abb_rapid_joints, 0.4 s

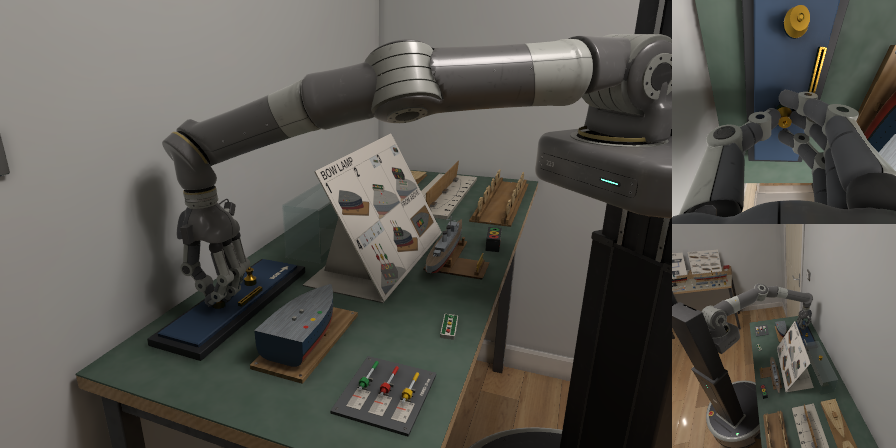R joints 2 87 -60 49 41 88 150, 718 -282 860, -5 5 -100, -74 67 7, 12, tips 0 -17 176, 30 2 174, 0 19 179, -30 3 174. Torso joints 866. Base. Camera 820 664 1334, -33 -88 -35, -93 36 -2
MoveAbsJ [2.3,86.6,-60.0,49.1,40.8,88.3,149.9], vmax, fine, tool0;
g_MoveTo 11.9;
Set_thumb [0.0,-16.7,176.0];
Set_index [30.3,2.2,173.6];
Set_middle [0.0,18.5,178.6];
Set_ring [-30.3,2.9,173.7];
Set_torso [865.6];
Set_base [0.0,0.0,0.0];

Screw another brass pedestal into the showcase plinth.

MoveAbsJ [2.2,84.3,-53.7,49.5,33.3,82.9,105.2], vmax, fine, tool0;
g_MoveTo 15.1;
Set_thumb [0.0,-19.2,174.9];
Set_index [30.3,5.8,173.6];
Set_middle [0.0,18.7,178.7];
Set_ring [-30.3,6.5,173.8];
Set_torso [867.9];
Set_base [-0.1,0.0,0.0];
